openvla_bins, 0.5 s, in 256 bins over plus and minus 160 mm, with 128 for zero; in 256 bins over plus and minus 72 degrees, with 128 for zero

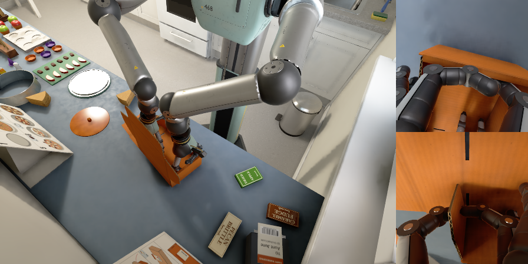R -228 35 933, -23 58 78, 68 67 -30, 0, tips 0 -11 129, 23 85 141, 0 5 130, -23 77 145. L -41 117 846, 10 63 77, -62 64 -45, 116, tips 0 49 144, 23 22 92, 0 -84 142, -23 -74 147. Base. Camera 1672, 3 -58 -81

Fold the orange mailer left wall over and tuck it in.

129 128 128 128 128 128 0 128 128 128 128 128 128 128 128 128 128 128 128 126 116 121 131 130 137 233 128 128 128 128 125 135 128 128 128 128 128 128 128 128 128
